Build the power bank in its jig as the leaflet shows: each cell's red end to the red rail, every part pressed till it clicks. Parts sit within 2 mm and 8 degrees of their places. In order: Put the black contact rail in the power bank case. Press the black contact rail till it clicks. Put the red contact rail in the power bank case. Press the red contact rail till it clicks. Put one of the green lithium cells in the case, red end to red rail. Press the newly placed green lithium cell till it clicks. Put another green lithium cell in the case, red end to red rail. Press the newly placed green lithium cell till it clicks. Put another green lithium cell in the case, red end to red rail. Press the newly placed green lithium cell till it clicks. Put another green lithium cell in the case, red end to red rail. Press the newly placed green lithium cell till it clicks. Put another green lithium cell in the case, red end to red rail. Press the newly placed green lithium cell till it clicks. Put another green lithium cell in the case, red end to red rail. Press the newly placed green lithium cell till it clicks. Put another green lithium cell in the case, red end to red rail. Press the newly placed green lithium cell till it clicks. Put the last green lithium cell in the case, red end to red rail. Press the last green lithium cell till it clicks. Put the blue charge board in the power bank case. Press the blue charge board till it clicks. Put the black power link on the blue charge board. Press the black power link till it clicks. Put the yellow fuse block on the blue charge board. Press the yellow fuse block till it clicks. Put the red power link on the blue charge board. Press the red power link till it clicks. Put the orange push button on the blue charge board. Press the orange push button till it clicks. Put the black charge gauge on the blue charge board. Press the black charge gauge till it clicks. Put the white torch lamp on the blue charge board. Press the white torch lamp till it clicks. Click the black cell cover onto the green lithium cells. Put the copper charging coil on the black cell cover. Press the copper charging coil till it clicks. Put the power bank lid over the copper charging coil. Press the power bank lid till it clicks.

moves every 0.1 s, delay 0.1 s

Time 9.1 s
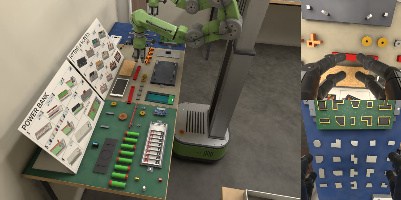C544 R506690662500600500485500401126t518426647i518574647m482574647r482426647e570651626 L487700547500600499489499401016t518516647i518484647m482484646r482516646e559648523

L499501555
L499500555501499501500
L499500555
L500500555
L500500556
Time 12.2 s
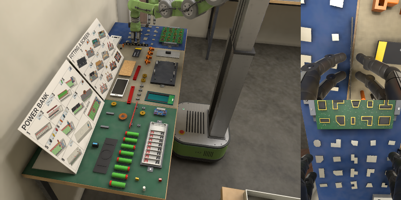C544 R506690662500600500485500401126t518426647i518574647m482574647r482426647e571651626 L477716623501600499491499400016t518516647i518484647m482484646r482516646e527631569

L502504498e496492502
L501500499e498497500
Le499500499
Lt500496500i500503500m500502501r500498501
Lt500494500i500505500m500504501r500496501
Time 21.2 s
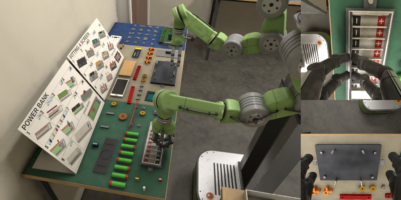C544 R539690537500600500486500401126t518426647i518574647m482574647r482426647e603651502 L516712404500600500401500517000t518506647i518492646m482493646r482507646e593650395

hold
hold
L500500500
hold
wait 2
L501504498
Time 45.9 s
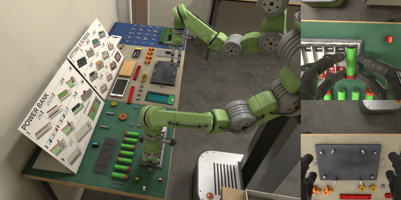C544 R539690537500600500486500401126t518426647i518574647m482574647r482426647e603651502 L505714385499600500484500401022t519519647i518481647m482481647r482519647e582656391

hold
Lt500497500i500503500m500503500r500496500
Lt500495500i500505500m500505500r500494500
Lt500495500i500505500m500505500
Lt500495500i500505500m500505500r500494500
Lt500495500i500505500m500505500r500494500
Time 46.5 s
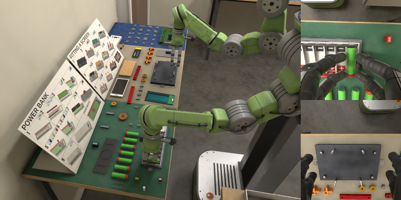C544 R539690537500600500486500401126t518426647i518574647m482574647r482426647e603651502 L505713385500600500484500401013t519514647i518485647m482485647r482514647e581655391

Lt500495500i500505500m500505500r500494500
Lt500495500i500505500m500506500r500494500
Lt500495500i500505500m500506500r500495500
Lt500496500i500505500m500505500r500499499
L501503500t500495497i500508496m500508496r500490495
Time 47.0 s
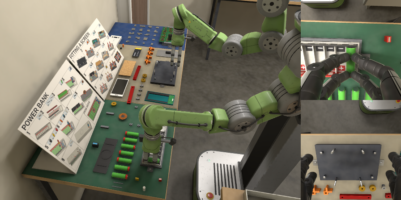C544 R539690537500600500486500401126t518426647i518574647m482574647r482426647e603651502 L505713385500600500484500401000t519507647i518492647m482492647r482507648e581655391

L501506500
L501508499
L501511499
L501512500
L502511500
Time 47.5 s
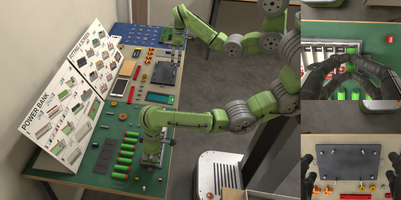C544 R539690537500600500486500401126t518426647i518574647m482574647r482426647e603651502 L504714385500600500484500401000t519505646i518493646m482494646r482507647e581656390

L502512500
hold
hold
L502505499
L501497499
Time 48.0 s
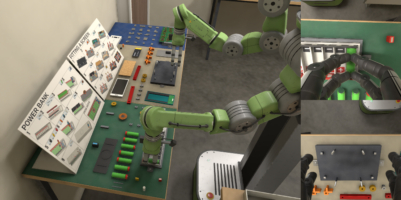C544 R539690537500600500486500401126t518426647i518574647m482574647r482426647e603651502 L504715385498600500484500401000t519505646i518493646m482494645r482507646e581656391

L500490499t500500499i500502499m500502499r500495498
L496484497t500507500i500495500m500494500r500505499
L484485490t500512501i500489501m500489501r500512500
L469491483
L458496478m500493501
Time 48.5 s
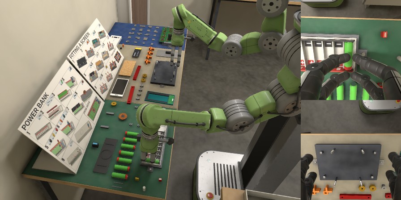C544 R538690537500600500486500401126t518426647i518574647m482574647r482426647e603651502 L502711384500600500484500401002t519509645i518491645m482491646r482508645e578654390

L454499476r500504501
L456501476
Re499501500 L461501479e460473488
L471500484
L482499490
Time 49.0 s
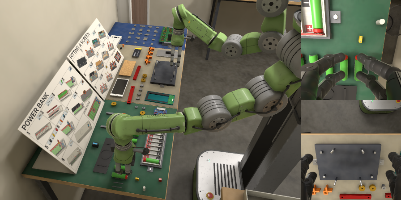C544 R538690537500600500486500401126t518426647i518574647m482574647r482426647e603651502 L480710372502600500484500401020t519518647i518482647m482482647r482518647e553642383

L492499495
hold
hold
hold
L501505500
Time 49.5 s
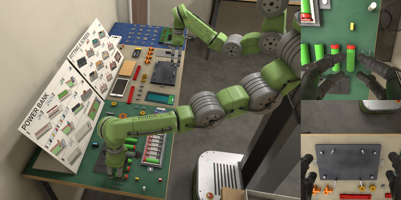C544 R539690537500600500486500401126t518426647i518574647m482574647r482426647e603651502 L473710369501600500484500401020t519518647i518482647m482482647r482518647e548638382

L501511500
L501516500
L501518501
L502515501
L501509500
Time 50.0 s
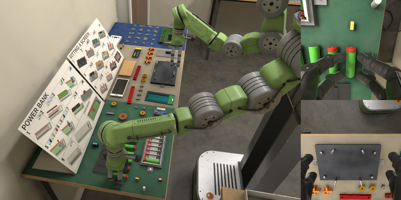C544 R539690537500600500486500401126t518426647i518574647m482574647r482426647e603651502 L473717369501600500484500401020t519518647i518482647m482482647r482518647e547639382

L501504500
Li500499500
hold
Lt500497500i500502500m500502500r500497500
Lt500495500i500504500m500504500r500495500
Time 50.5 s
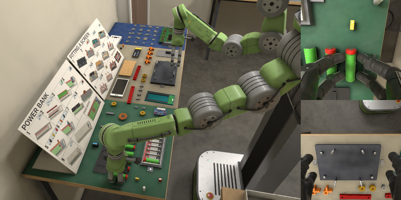C544 R539690537500600500486500401126t518426647i518574647m482574647r482426647e603651502 L472719369500600500484500401019t519518647i518483646m482483646r482518647e547639381

Lr500494500
Lt500499500i500499500m500499500r500499499
Lt500497498i500505498m500505498r500494497
Lt500493497i500510496m500511496r500490496
Lt500491496i500513495m500514495r500487495
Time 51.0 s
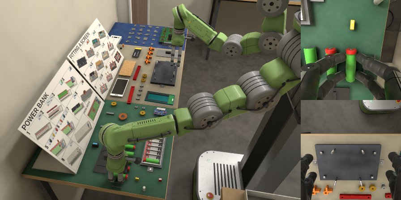C544 R539690537500600500486500401126t518426647i518574647m482574647r482426647e603651502 L472720369500600500484500401015t519515647i518484646m482484647r482515647e547639381

Lm500513495
hold
hold
hold
L502494500
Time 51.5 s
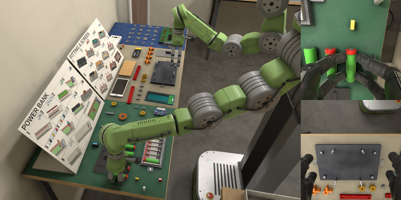C544 R539690537500600500486500401126t518426647i518574647m482574647r482426647e603651502 L472720369500600500484500401012t519514646i518486646m482486646r482514646e547639382

L503487500500502500500
L505479502500510501500
L508476505500520500500
L513481508500532500500
L517489511500542500500
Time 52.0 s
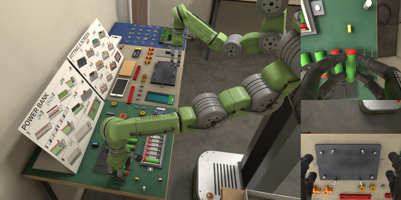C544 R539690537500600500486500401126t518426647i518574647m482574647r482426647e603651502 L475711370499600500463500407012t519514646i518486646m482486646r482514646e550640382

L519494512500548499500
L518496512500549499500
L518498512500548499500
L519499512500548500500
L519499512500548500500
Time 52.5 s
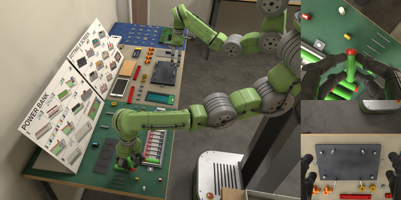C544 R539690537500600500486500401126t518426647i518574647m482574647r482426647e603651502 L484709377500600500405500469012t519514646i518486646m482486646r482514646e560643386

L519500512500548500500
L518500511500548499500
L518500511500548499500
L518499512500548500500
L518499512500549500500
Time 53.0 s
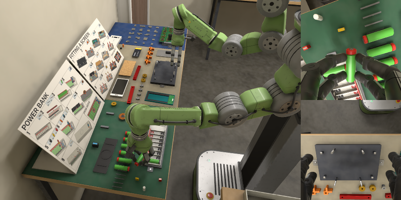C544 R539690537500600500486500401126t518426647i518574647m482574647r482426647e603651502 L494709383500600500417500556012t519514646i518486646m482486646r482514646e570644389

L519500511500549499500
L519501511500548499500
L518501511501546500500
L516501510501542500500
L512504507500531499500
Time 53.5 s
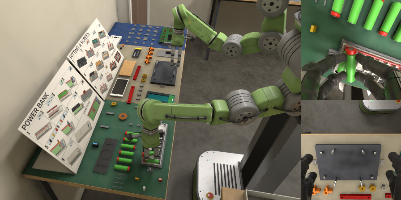C544 R539690537500600500486500401126t518426647i518574647m482574647r482426647e603651502 L502709389499600500483500599012t519514646i518486646m482486646r482514646e580644391

L507506504500519499500
L504504502500509500500
hold
hold
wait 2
L501504499500500499500
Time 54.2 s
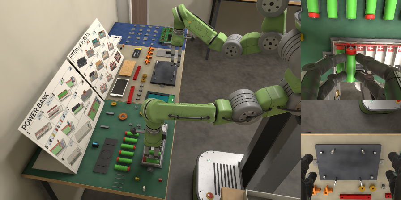C544 R539690537500600500486500401126t518426647i518574647m482574647r482426647e603651502 L506711391500600500516500599012t519514646i518486646m482486646r482514646e583644392

L500508500
L500509500
L500507500
L502505499
hold
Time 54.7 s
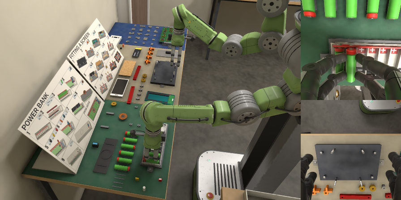C544 R539690537500600500486500401126t518426647i518574647m482574647r482426647e603651502 L506715391501600500517500599012t519514646i518486646m482486646r482514646e582645392

hold
L501500500
Lt500494498i500509497m500510496r500491497
Lt500498499i500503499m500503499r500497499
Lt500501500i500499500m500499500r500501500
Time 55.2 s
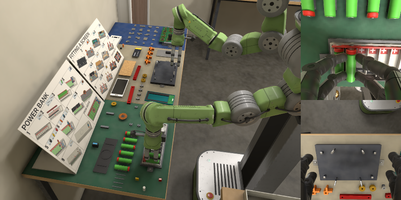C544 R539690537500600500486500401126t518426647i518574647m482574647r482426647e603651502 L506716391500600500516500599012t519514646i518486646m482486646r482515646e582646392

Lt500501500r500501500
Lt500501500i500498500m500498500r500502500
Lt500502500i500497500m500498500
Lm500497500
Lt500501500i500497501
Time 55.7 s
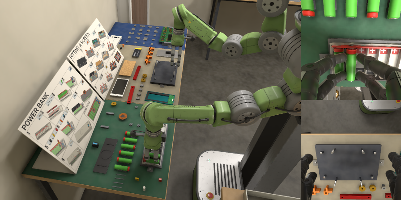C544 R539690537500600500486500401126t518426647i518574647m482574647r482426647e603651502 L506716391501600500516500599016t519517646i518485645m482485646r482517647e582646392

Li500497501
L501499499i500496501m500497501
L501498499
L500495499
L500491499i500497501
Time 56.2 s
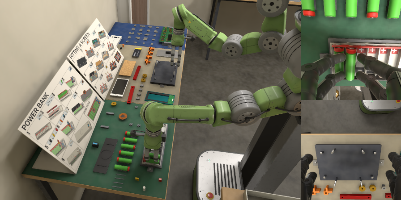C544 R539690537500600500486500401126t518426647i518574647m482574647r482426647e603651502 L506715391501600500517500599020t519518646i518483646m482482646r482517647e582645392

Li500500501r500501500
L501497500t500501500
hold
Lt500496500i500505500m500505500r500495500
Li500505500
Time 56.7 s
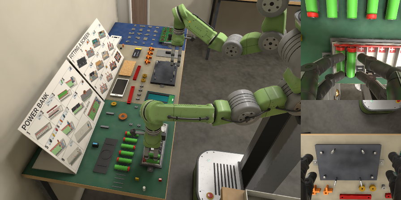C544 R539690537500600500486500401126t518426647i518574647m482574647r482426647e603651502 L506713391501600500516500599021t519518646i518482647m482482646r482518647e582645392

Lt500496500i500506500m500505500r500495500
Lt500496500i500506500m500505500r500495500
Lt500496500i500506500m500505500r500495500
Lt500496500i500506500m500505500r500495500
Lt500496500i500506500m500505500r500495500
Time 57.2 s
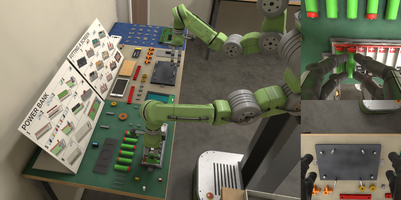C544 R539690537500600500486500401126t518426647i518574647m482574647r482426647e603651502 L505713391501600500516500599005t519511646i518490647m482489647r482510647e582645392

Lt500496500m500505500r500495500
L501501500t500496500m500505500r500496500
L501505500t500499500i500503499m500502499r500498499
L501508500t500495497i500510495m500509495r500491495
L501510500
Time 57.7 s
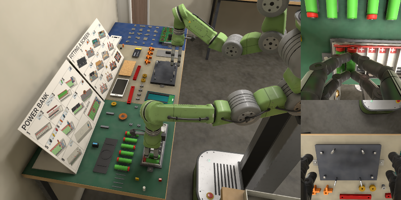C544 R539690537500600500486500401126t518426647i518574647m482574647r482426647e603651502 L505714391500600500516500599000t519507647i518493647m482493647r482507647e582645392

L502511500m500508496r500491496
L502512500500500500500
L502512500
L502512500t500497499
hold
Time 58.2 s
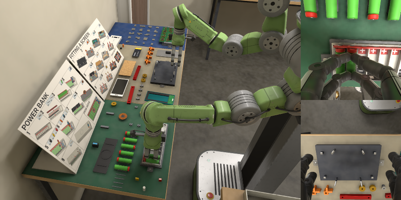C544 R539690537500600500486500401126t518426647i518574647m482574647r482426647e603651502 L505715391500600499516501599000t519506645i518493647m482494645r482507646e582646392

L502512500
hold
hold
L502505500
L502498500m500507498r500491497
L501490500t500501499i500506497m500503499r500496498
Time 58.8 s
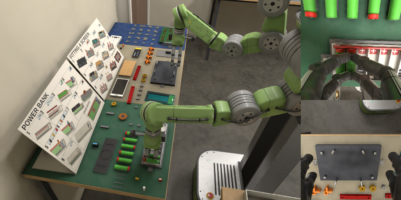C544 R539690537500600500486500401126t518426647i518574647m482574647r482426647e603652502 L505715391500600499516501599000t519506646i518493647m482494645r482507646e582645392

L497484498t500507500i500496499m500494500r500505500
L484486492t500510501i500488500m500489501r500511501
L469491486t500509501i500488501m500489501r500511501
L459496482i500491501
L455500481
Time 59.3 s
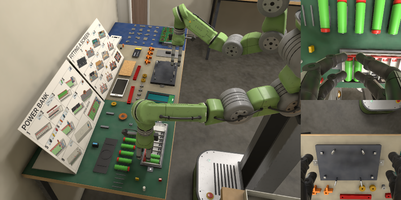C544 R539690537500600500486500401126t518426647i518574647m482574647r482426647e603651502 L498710388500600500516500599014t519516646i518486646m482486646r482514647e575642391

L456501481
L460500482
L471500487
L483500492
L493500496
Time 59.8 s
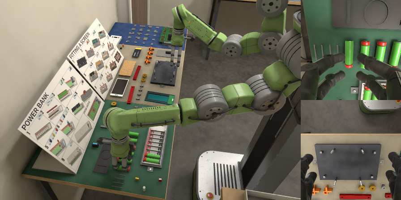C544 R538690537500600500486500401126t518426647i518574647m482574647r482426647e603651502 L475711378501600500516500599020t519518646i518482647m482482647r482518647e552634386

hold
hold
hold
L501505501
L501511501
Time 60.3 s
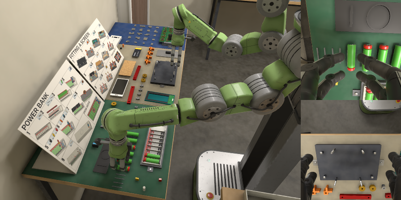C544 R539690537500600500486500401126t518426647i518574647m482574647r482426647e603651502 L474711377500600500516500599020t519518646i518482647m482482647r482518647e550633386

L502516500
L502517500
L501514500e498507499
L501510500
hold
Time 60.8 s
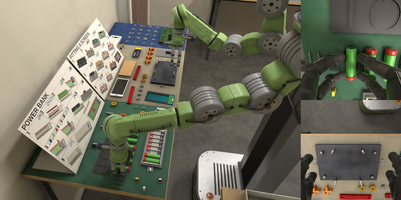C544 R539690537500600500486500401126t518426647i518574647m482574647r482426647e603652502 L474719378500600500516500599020t519518646i518482647m482482647r482518647e548636386

hold
hold
L501501500t500498500i500503500m500503500r500499501
Lt500495500i500506500m500505500r500496500
Lm500505500r500499501
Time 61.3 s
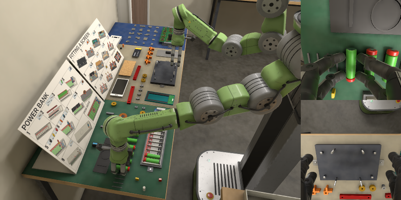C544 R539690537500600500486500401126t518426647i518574647m482574647r482426647e603652502 L474720378500600500516500599018t519517646i518483647m482483647r482515646e548637386

Lt500498500i500501500m500501500r500502500
Lt500497498i500506497m500506497r500495498
Lt500494497i500511495m500511496r500489496
Lt500491496i500514494m500514494r500485494
Lm500513495r500486495
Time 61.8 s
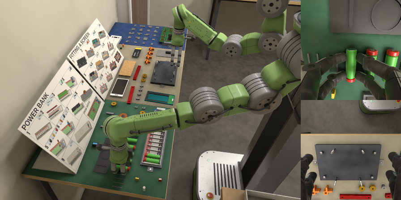C544 R539690537500600500486500401126t518426647i518574647m482574647r482426647e603652502 L474720377500600500516500599014t519515646i518486646m482485646r482515646e548637386

hold
hold
L502494500
L502487500500498500500
L504479502500490501500
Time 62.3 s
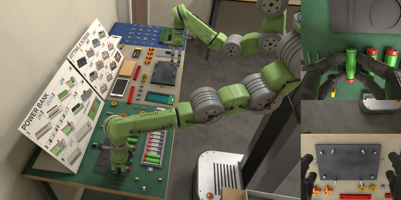C544 R539690537500600500486500401126t518426647i518574647m482574647r482426647e603652502 L474719378500600500516500599013t519515646i518486646m482486646r482514646e549637386

L509477504500480500500
L513481507500467500500
L516489509500457500500
L518495510500453499500
L518497510500452499500
